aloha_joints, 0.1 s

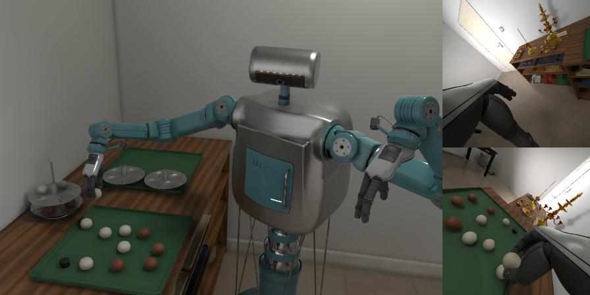R joints 37 59 -10 81 80 -75 -35, 524 -462 140, 0 0 -100, 84 54 0, 32, tips 16 23 124, 21 70 125, 4 70 126. L joints 23 81 38 119 91 -107 25, 357 444 401, 0 -1 -100, -100 0 0, 96, tips 15 12 123, 21 -106 124, 4 -106 125. Torso joints 279. Base. Camera 1144 717 841, -68 -63 -38, -69 73 2
[0.408, 1.421, 0.665, 2.079, 1.583, -1.875, 0.435, 1.00, 0.015, 0.012, 0.123, 0.021, -0.106, 0.124, 0.004, -0.106, 0.125, 0.647, 1.033, -0.172, 1.420, 1.397, -1.307, -0.609, 0.33, 0.016, 0.023, 0.124, 0.021, 0.070, 0.125, 0.004, 0.070, 0.126, 0.279, 0.000, 0.000, 0.000]

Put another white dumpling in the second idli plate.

[0.409, 1.412, 0.672, 2.078, 1.579, -1.885, 0.429, 1.00, 0.015, 0.012, 0.123, 0.021, -0.106, 0.124, 0.004, -0.106, 0.125, 0.642, 1.037, -0.169, 1.432, 1.398, -1.307, -0.601, 0.17, 0.016, 0.028, 0.123, 0.020, 0.067, 0.124, 0.004, 0.068, 0.125, 0.279, 0.022, -0.035, -0.074]
